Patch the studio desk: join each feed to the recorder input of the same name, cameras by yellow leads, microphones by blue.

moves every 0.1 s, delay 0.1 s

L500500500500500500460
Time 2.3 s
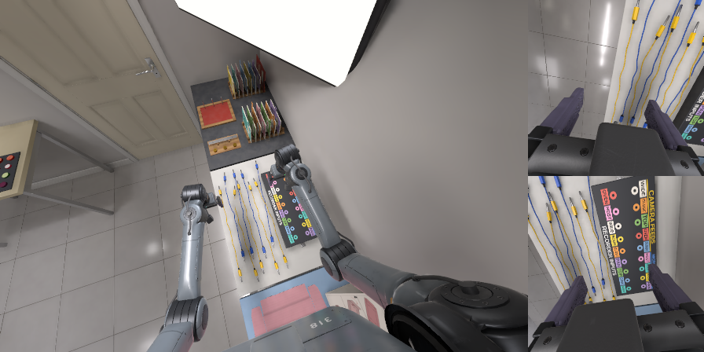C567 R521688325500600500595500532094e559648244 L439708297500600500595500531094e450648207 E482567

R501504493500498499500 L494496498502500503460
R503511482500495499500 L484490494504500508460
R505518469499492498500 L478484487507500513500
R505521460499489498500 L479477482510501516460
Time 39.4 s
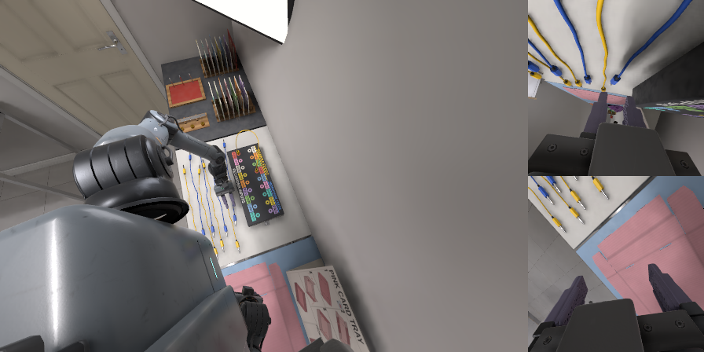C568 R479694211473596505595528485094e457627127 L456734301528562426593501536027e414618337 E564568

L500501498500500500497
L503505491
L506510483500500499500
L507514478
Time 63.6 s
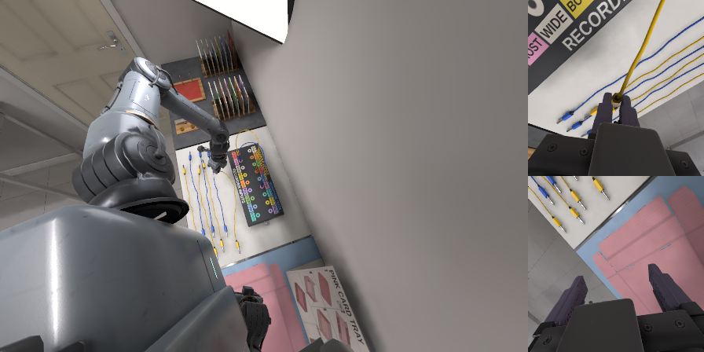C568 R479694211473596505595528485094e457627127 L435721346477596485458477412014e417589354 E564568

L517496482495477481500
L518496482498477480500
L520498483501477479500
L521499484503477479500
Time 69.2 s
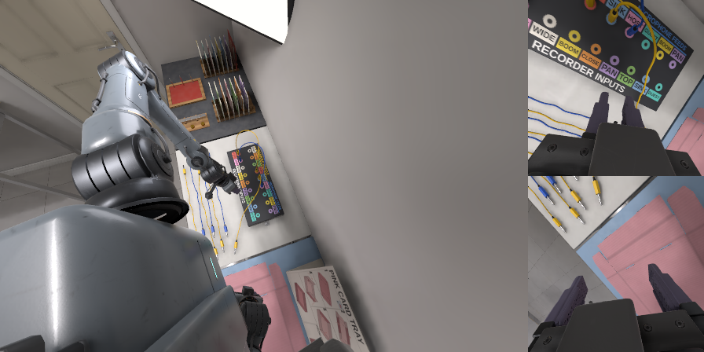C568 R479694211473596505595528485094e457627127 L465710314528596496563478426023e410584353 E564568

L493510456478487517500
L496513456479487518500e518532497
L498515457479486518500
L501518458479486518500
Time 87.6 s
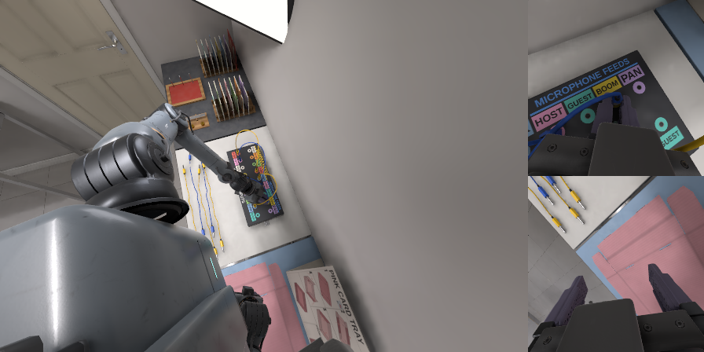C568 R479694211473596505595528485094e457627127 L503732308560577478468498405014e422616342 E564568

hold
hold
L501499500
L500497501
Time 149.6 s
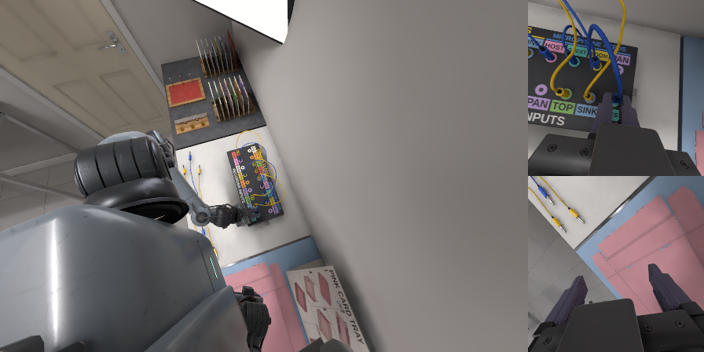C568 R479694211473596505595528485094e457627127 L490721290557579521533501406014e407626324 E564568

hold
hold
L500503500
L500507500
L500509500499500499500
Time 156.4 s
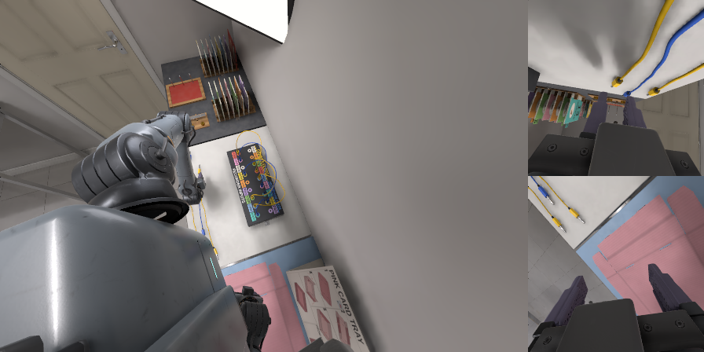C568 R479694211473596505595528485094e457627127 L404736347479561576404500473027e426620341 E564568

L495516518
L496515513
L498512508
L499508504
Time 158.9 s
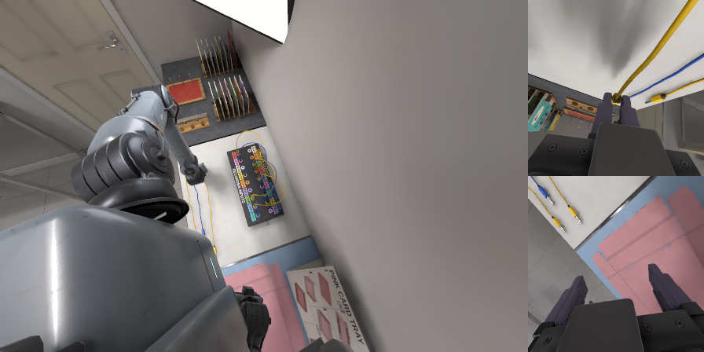C568 R479694211473596505595528485094e457627127 L406732357473580555419513442015e416601350 E564568

L521489503491479481500
L522490504492479481500
L523491504492479481500
L524492504492479481500
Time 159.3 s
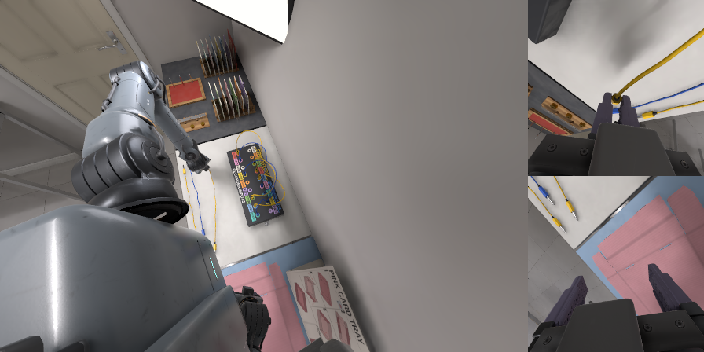C568 R479694211473596505595528485094e457627127 L415727358483592536447522418015e412588353 E564568

L525492505493479481500
L527493505494479481500
L527493505494479480500
L527494505495480480500
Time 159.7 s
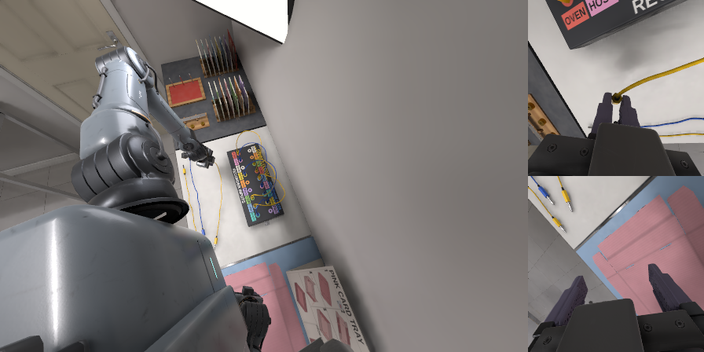C568 R479694211473596505595528485094e457627127 L428723361504597523488523403015e410580353 E564568

L527494506496480480500
L527495506496479480500
L527496507497479480500
L528497508499479480500
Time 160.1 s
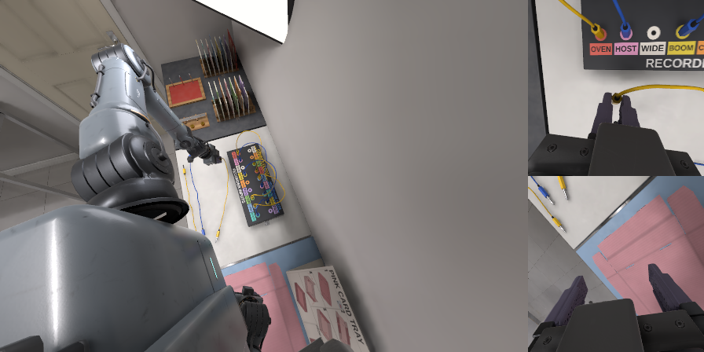C568 R479694211473596505595528485094e457627127 L438721363524595521521516404015e410580353 E564568

L528497509500479479500
L529497511501480480500
L534498519502484485500e508517499
L540500526502489490500
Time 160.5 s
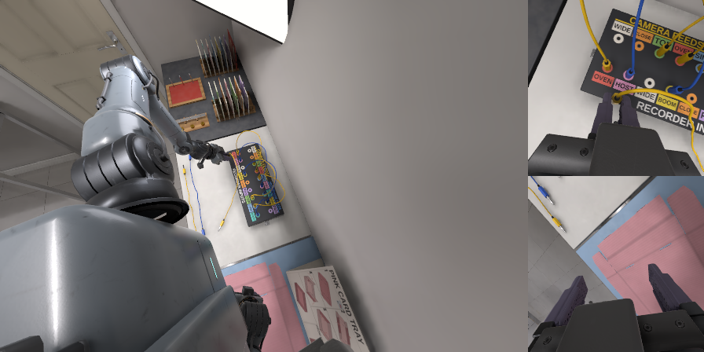C568 R479694211473596505595528485094e457627127 L450720368544584532553504415014e410586352 E564568

L543500531501494495500
L539502529
L532501525
L525501518
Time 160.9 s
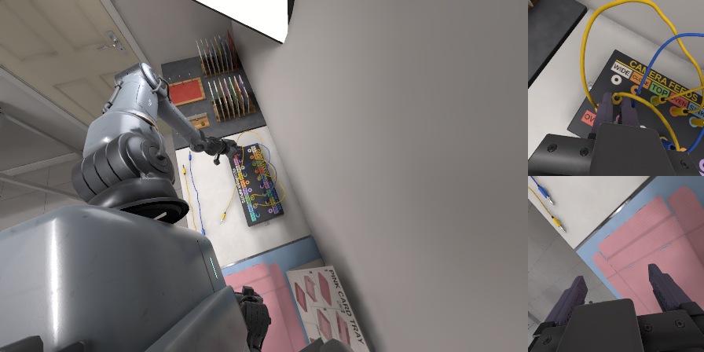C568 R479694211473596505595528485094e457627127 L468720380548579538562500422014e415592353 E564568

L515501512
L507500506
L502500502
hold
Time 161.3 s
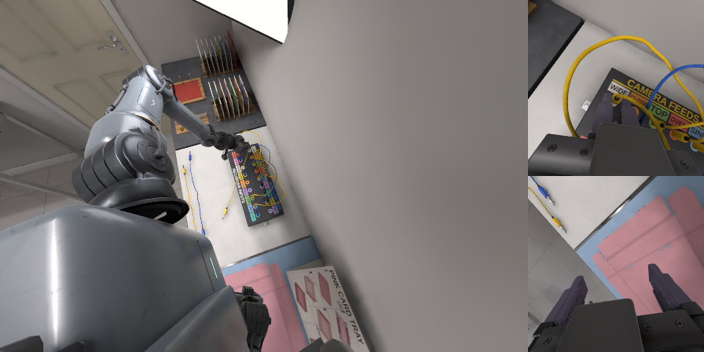C568 R479694211473596505595528485094e457627127 L475720386548579538562500422014e418593353 E564568

hold
hold
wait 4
L500503501
L501506501501500500500
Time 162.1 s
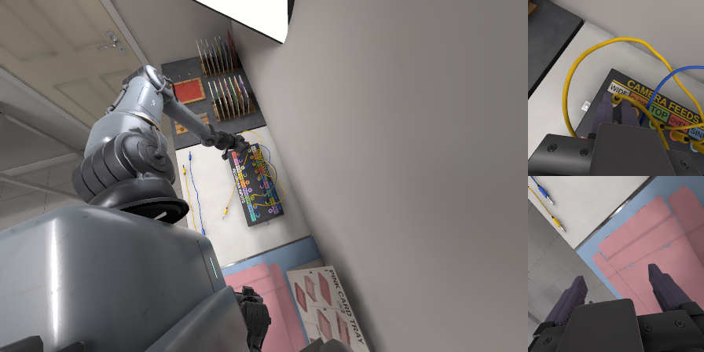C568 R479694211473596505595528485094e457627127 L475720386548579538562500422014e418593353 E564568

L501508500
L500509499
L500511500
L500511500
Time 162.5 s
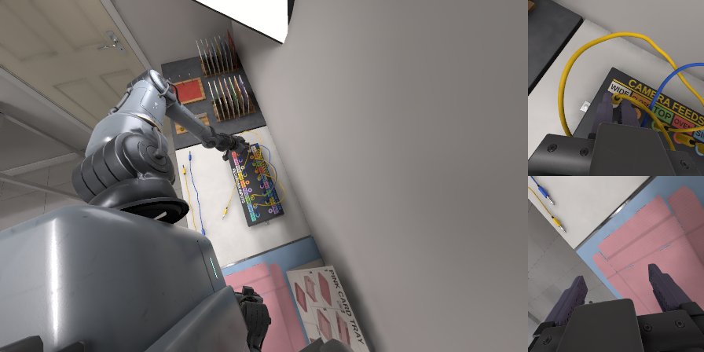C568 R479694211473596505595528485094e457627127 L476724386548579538562501422014e419597352 E564568

L500511500
L500511500
L500512500
L500511500
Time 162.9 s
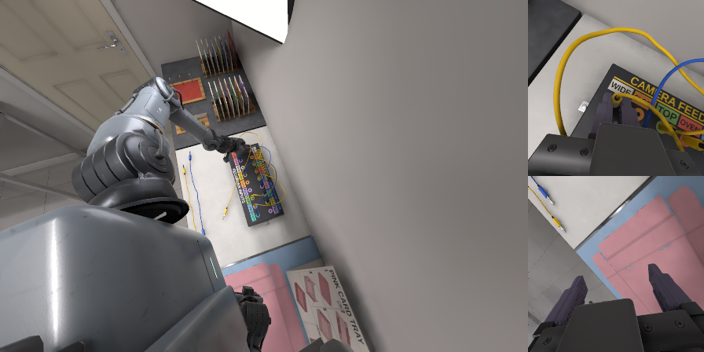C568 R479694211473596505595528485094e457627127 L476728386548579538562500422015e421601351 E564568

L500513500
L500513500
L500512500e508509497
L499511500e508508498
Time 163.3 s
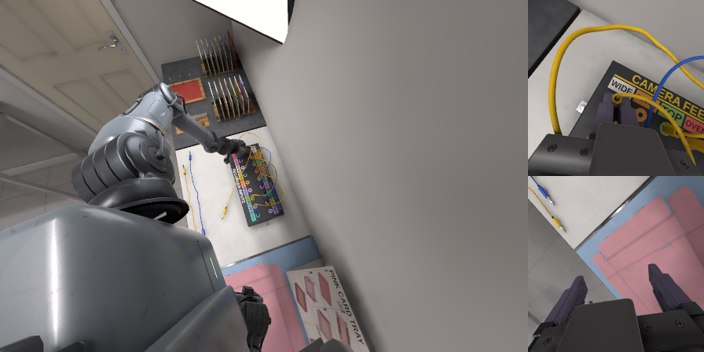C568 R479694211473596505595528485094e457627127 L476731386549578539562500421013e422604350 E564568

hold
hold
hold
L500505500500500501500
L500500500500500500510
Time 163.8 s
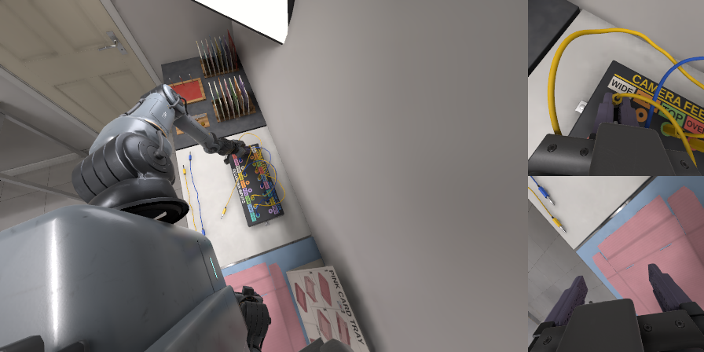C568 R479694211473596505595528485094e457627127 L476732386549578539562500421013e423605350 E564568

hold
L501499501
hold
hold
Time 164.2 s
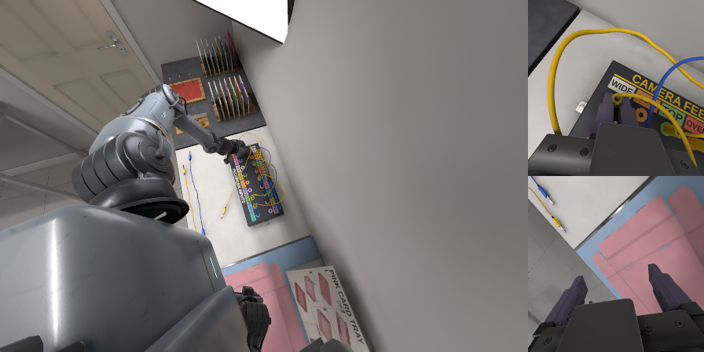C568 R479694211473596505595528485094e457627127 L476732386550578539562500421013e423605350 E564568

hold
L499498498
L493489494
L486478490
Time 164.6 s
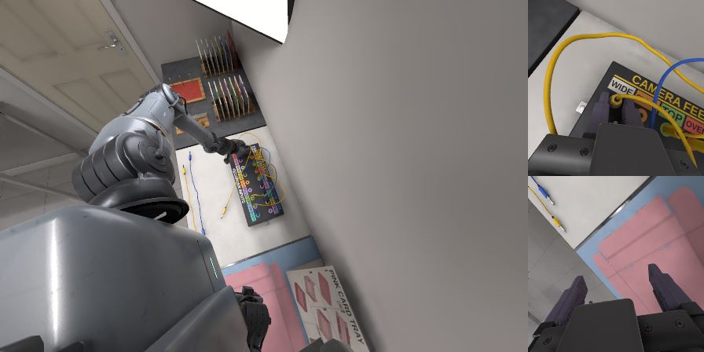C568 R479694211473596505595528485094e457627127 L476731386550578539562500421023e422604350 E564568

L478468485499500502500
L473464478497500504500
L471469472491498511500
L472476467485498518500
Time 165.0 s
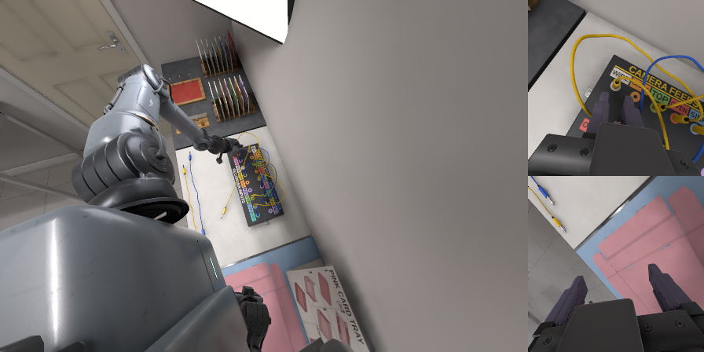C568 R479694211473596505595528485094e457627127 L467718379547580537562500422023e414590353 E564568

L478482467482498521500
L481488467481497523500
L484493467481496523500
L486496468481496522500
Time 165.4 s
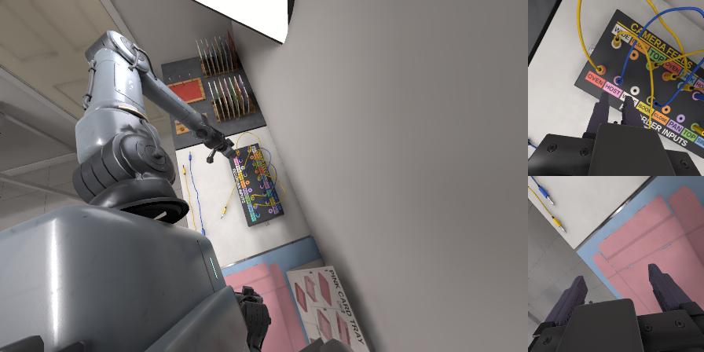C568 R479694211472596505595528485094e457627127 L457710365519597517565500424023e410574355 E564568

L488499467480495522500
L489502467480494521500
L492505465480493521500
L493508463480491520500
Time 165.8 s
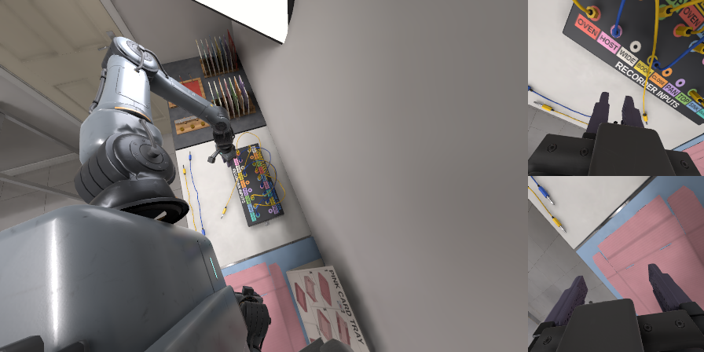C568 R479694211473596505595528485094e457627127 L451709350488599488570499429023e416580356 E564568

L495513460479489518500e533539498
L496517458479487517500e534540494
L499523455481484514500e531543489
L499528454482482512500e527543484
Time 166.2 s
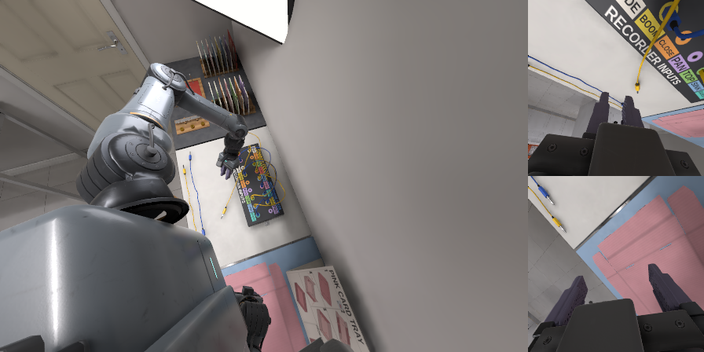C568 R479694211473596505595528485094e458627127 L449714333468583455581499441023e429597355 E564568

L498532458485482509500e521542480
L500533465488482506500
L499529474492486503500
L499524483496492501500
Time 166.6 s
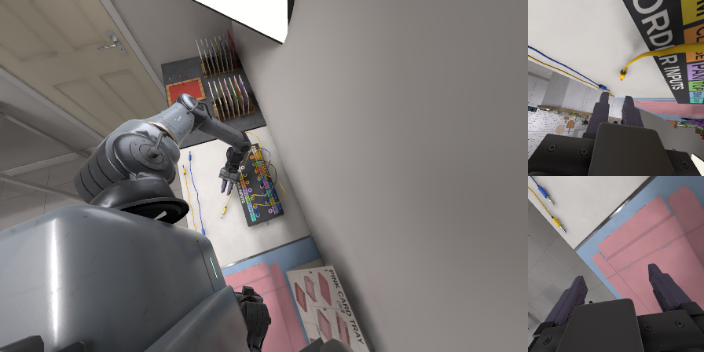C568 R479694211473596505595528485094e457627127 L449729313476564427595500468023e440618345 E564568

L499514493498496500500
hold
hold
hold
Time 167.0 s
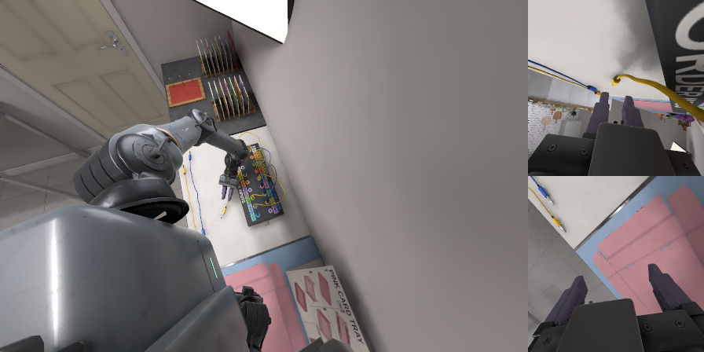C568 R479694211473596505595528485094e457627127 L448734310480561424596499474023e442622342 E564568

L497505491500503501500
L494510482500505501500
L493514476500504500500
L492516478501503500500
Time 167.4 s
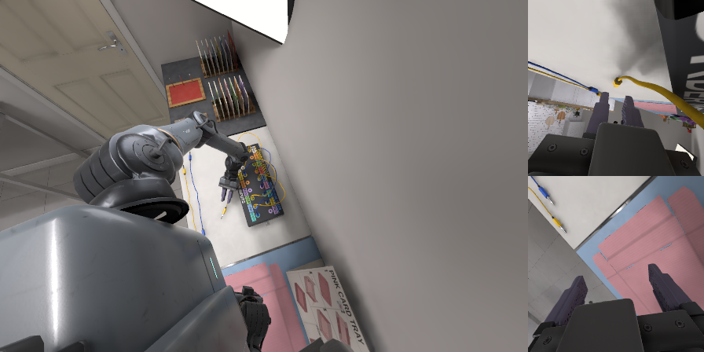C568 R479694211473596505595528485094e457627127 L447736306476561425595500470023e443624340 E564568

L495516482
L496515487
L498512492
L498509496
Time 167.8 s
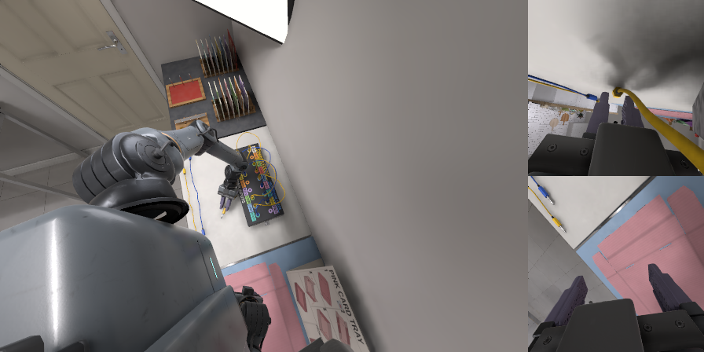C568 R479694211473596505595528485094e457627127 L445743298474562426595500468023e443628335 E564568

L499505498
hold
L500501499500500500477
hold
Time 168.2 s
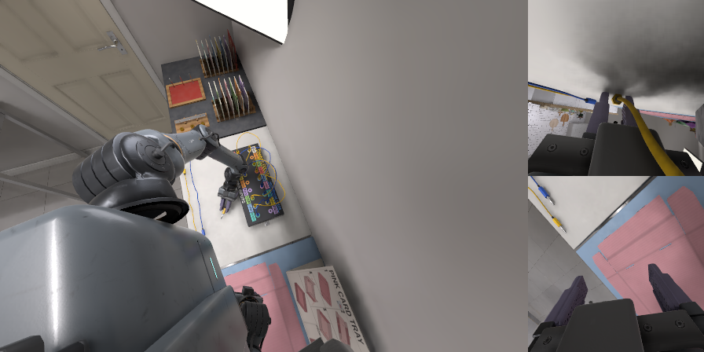C568 R479694211473596505595528485094e457627127 L444745297474562426595500468023e445630333 E564568

hold
hold
hold
hold
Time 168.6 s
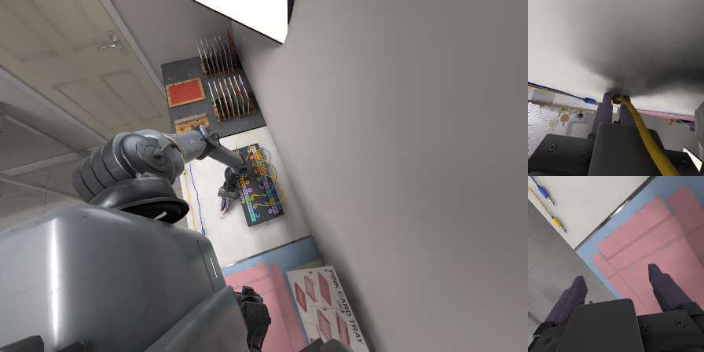C568 R479694211473596505595528485094e457627127 L445745297475562426595500468014e445630333 E564568

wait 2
L499486501501501500500
L499472503503502497500
L497467510508505491500
L497468515512509486500
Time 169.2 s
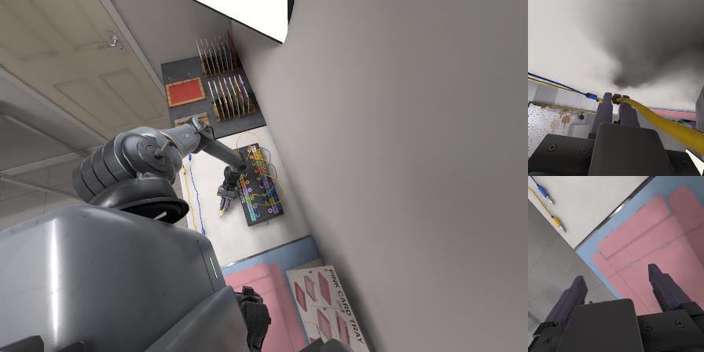C568 R479694211473596505595528485094e457627127 L444739297474564428594499466014e438624339 E564568

L498472520515511482500
L498476525516511479500
L498480529517511478500
L499484532517511477500
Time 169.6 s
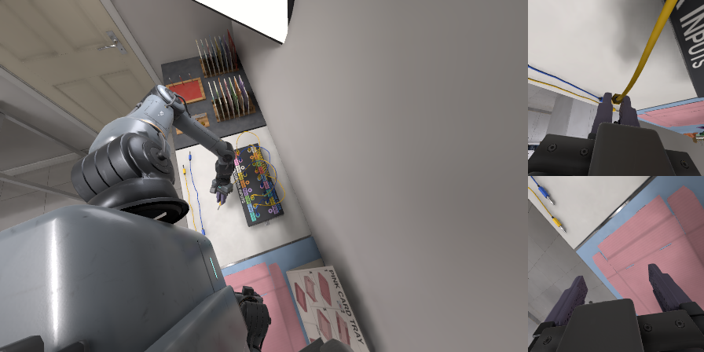C568 R479694211473596505595528485094e457627127 L443727306484584448586486450014e420603350 E564568

L501488535518510478500
L501491538519510479500
L503493539520510479500
L506495539520510479500
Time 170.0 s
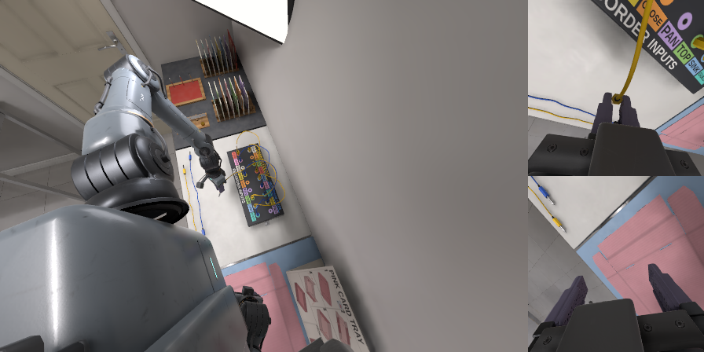C568 R479694211472596505595528485094e457627127 L443721322507596475570477432014e411585353 E564568

L508497540521511481500
L511499540522511481500
L516500538522511481500
L520501535522512482500
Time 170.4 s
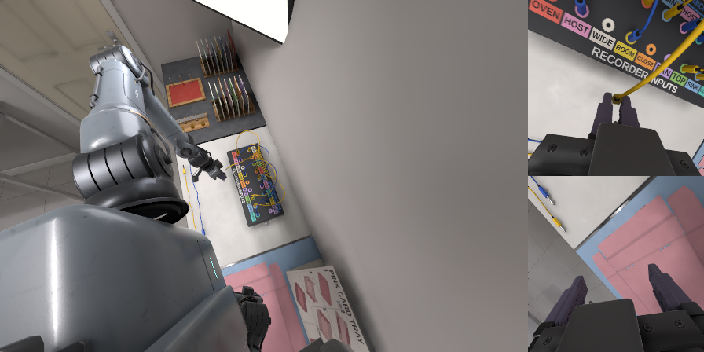C568 R479694211473596505595528485094e457627127 L446719340533594502551484415014e408581352 E564568

L527502531518511484500
L533502527514509487500
L535503520508505492500
L530504513503502497500
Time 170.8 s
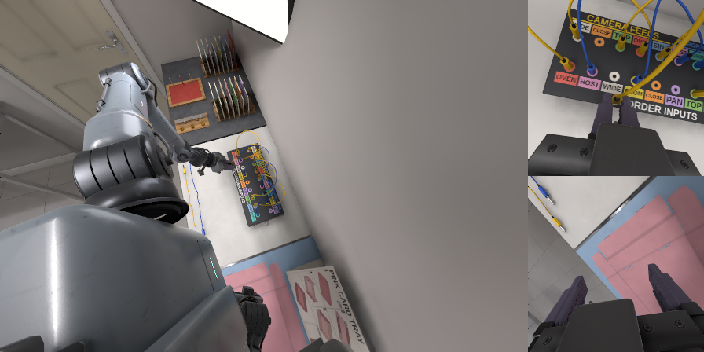C568 R479694211473596505595528485094e457627127 L457719354555581520535499406014e408589350 E564568

L521503507
L511502503
L504501501
hold
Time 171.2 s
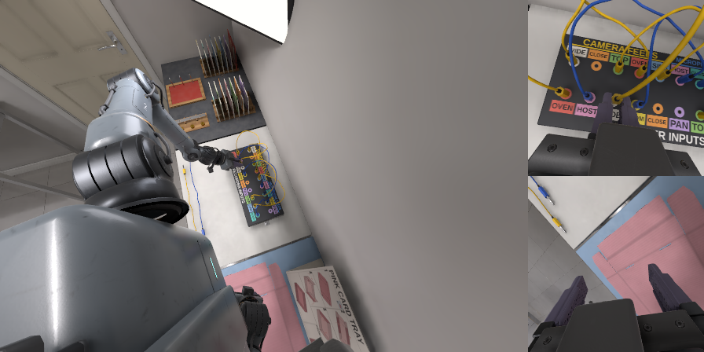C568 R479694211473596505595528485094e457627127 L467721358558579521533501406014e409593350 E564568

hold
hold
hold
hold
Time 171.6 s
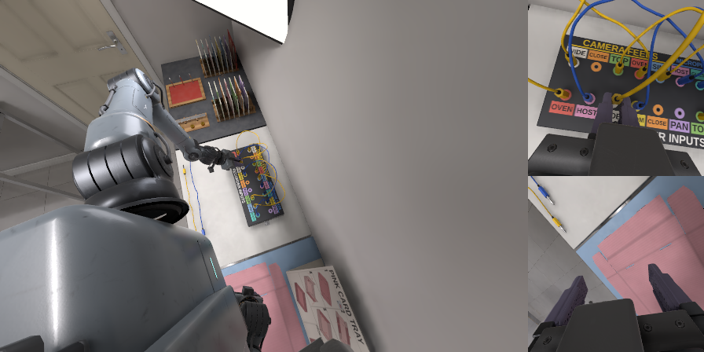C568 R479694211473596505595528485094e457627127 L467721358558579521533501406014e409593350 E564568

L500503500
L499507500
L499509499
L500510499
L500511500
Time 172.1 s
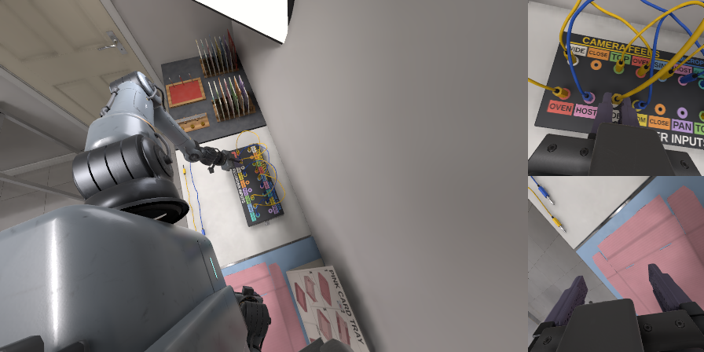C568 R479694211473596505595528485094e457627127 L467723358558579521533501406014e410595349 E564568

L500511501
L500511500
L500511500
L500511500
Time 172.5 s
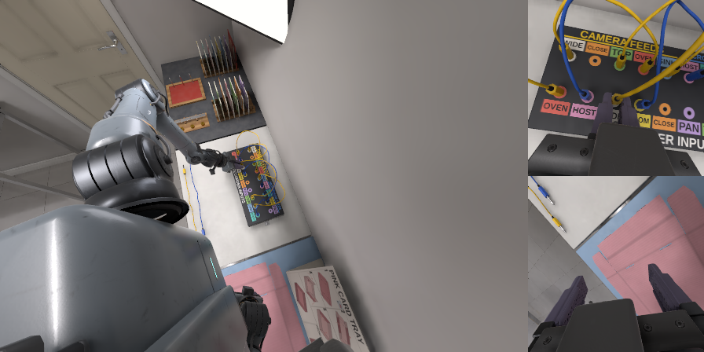C568 R479694211473596505595528485094e457627127 L467728358558579521533501406014e410599347 E564568

L500511500
L500513500
L500512499
L500510500
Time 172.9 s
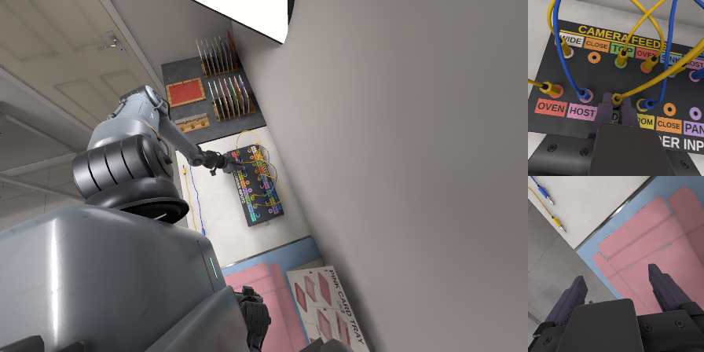C568 R479694211473596505595528485094e457627127 L467732358559578521533500406014e411603346 E564568

L499511499
L499512499
hold
hold
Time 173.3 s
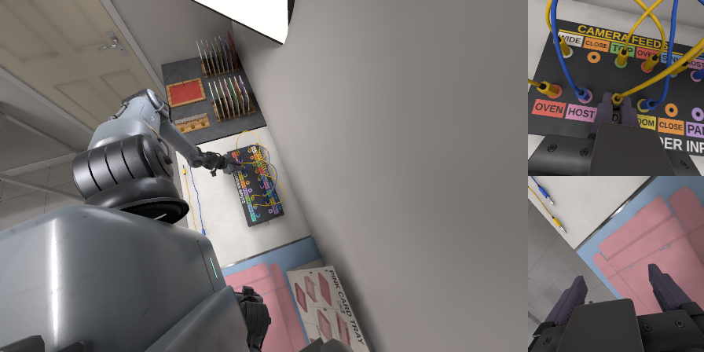C568 R479694211473596505595528485094e458627127 L467732358560577521533500405015e411605345 E564568

L499505499500500502500
L500500499500500500510
L500499500500500500509
hold
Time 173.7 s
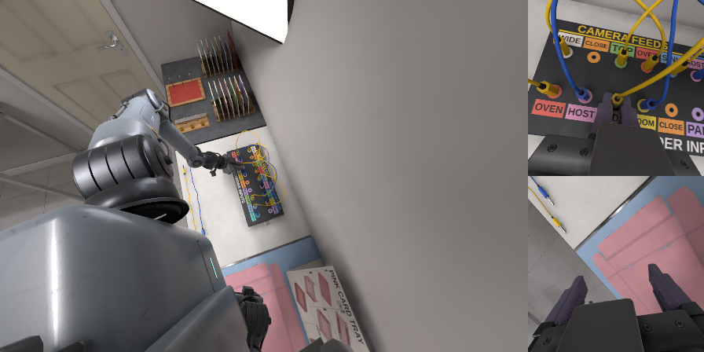C568 R479694211473596505595528485094e457627127 L467732358561577521533500405014e411605345 E564568

hold
L498498499
L491488497
L482477494
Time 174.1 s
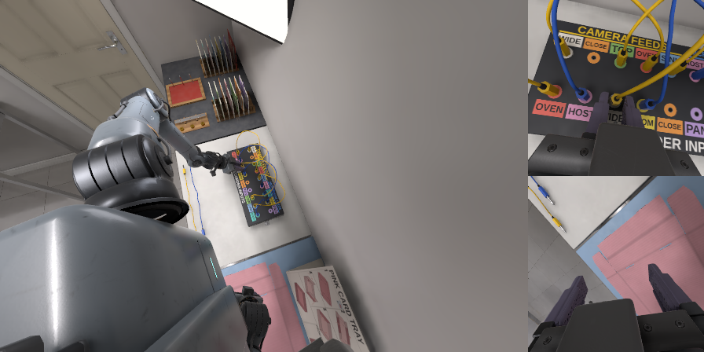C568 R479694211473596505595528485094e457627127 L467731358560577521533500405023e411604345 E564568

L473468491499499504500
L468467486496498509500
L467474481493496516500
L468483476491494524500
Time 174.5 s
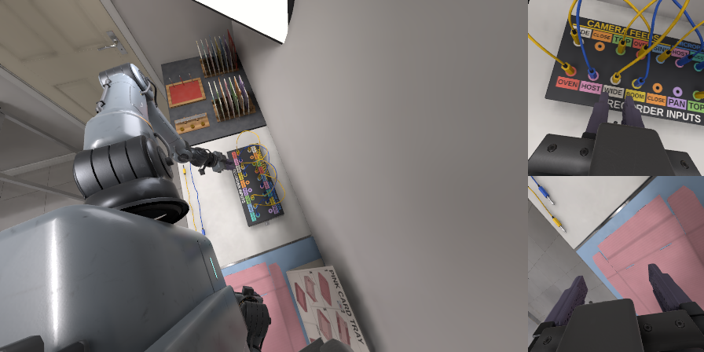C568 R479694211472596505595528485094e457627127 L454718352552583519535500406023e407589350 E564568

L471490472489492527500
L473494470488492527500
L473497468486491526500
L474498467486489526500
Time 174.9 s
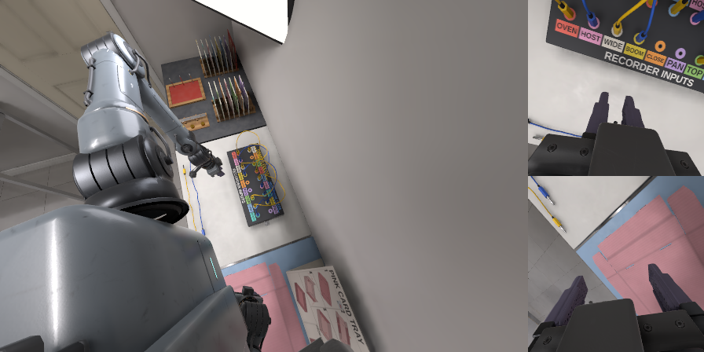C568 R479694211473596505595528485094e457627127 L442714340514599507546500411023e408575354 E564568

L476501466485487525500
L477503464485486523500
L478505463484484521500
L479507463484481519500
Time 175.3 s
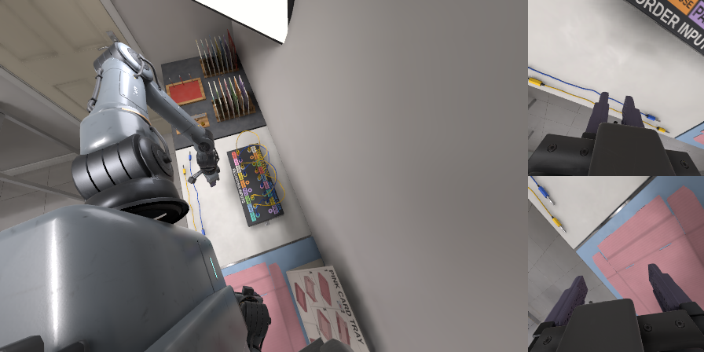C568 R479694211473596505595528485094e457627127 L431714324480597484562500422023e410580354 E564568

L481508462484478516500
L482510462484477514500
L483511463485475511500e502520494
L485512464486474508500e499517493
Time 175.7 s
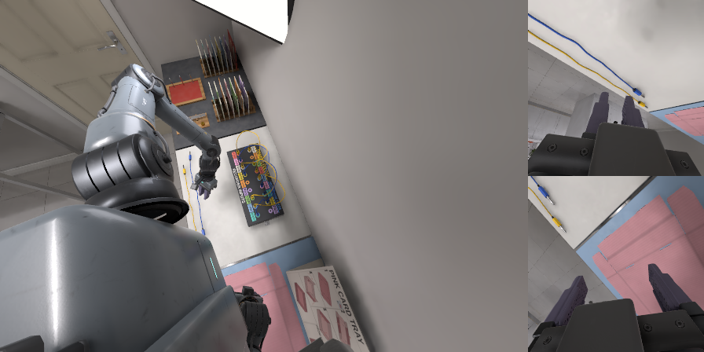C568 R479694211473596505595528485094e457627127 L423718308471583453585500447023e412592351 E564568

L487513467488473505500e494515491
L488515467489472503500e490514489
L490516469490471501500
L492517472492471500500
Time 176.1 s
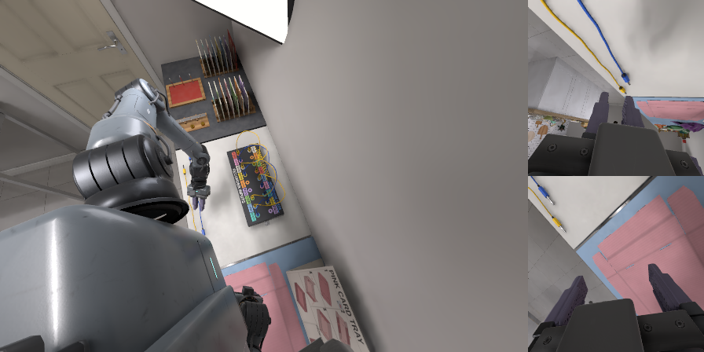C568 R479694211473596505595528485094e457627127 L417724293490571430599500486023e410599347 E564568

L494517477493473500500
L497516481494476499500
L499515486496482499500
L499514490498488499500
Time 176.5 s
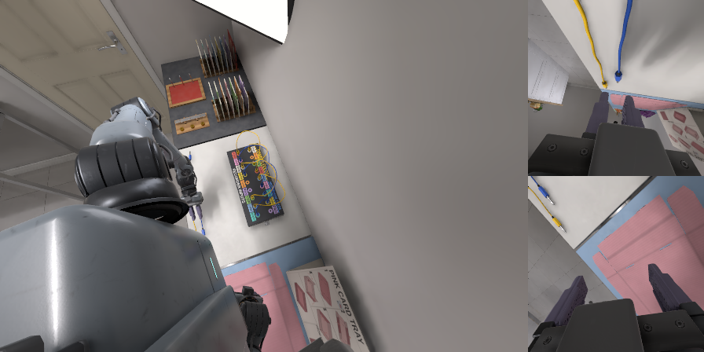C568 R479694211472596505595528485094e457627127 L415731283519563424597500525023e404607339 E564568

L501509495499494499500
L500503498500498500500
hold
hold
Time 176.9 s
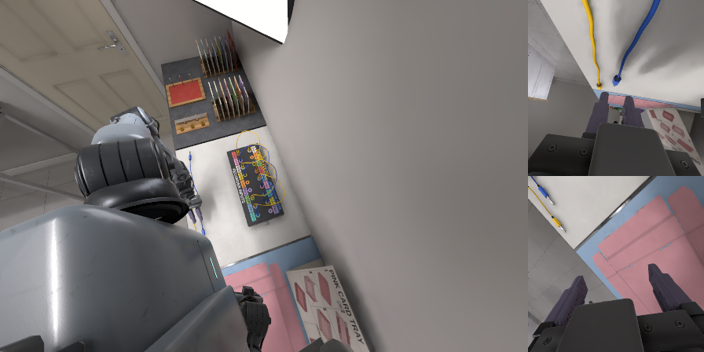C568 R479694211473596505595528485094e457627127 L415734281526561425594500533023e401611334 E564568

L503504491500502500500
L506509482500503500500
L508514477
L507517478500501500500
